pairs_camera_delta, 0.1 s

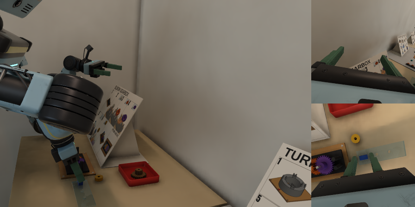R -243 228 811, 28 90 32, 41 19 -89, 38. L -189 -150 1145, 95 18 -25, -29 33 -90, 110. Base. Camera 428, 7 -98 -19

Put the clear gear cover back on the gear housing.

R: position x=+0 y=+13 z=+2 | L: position x=+0 y=+0 z=+0
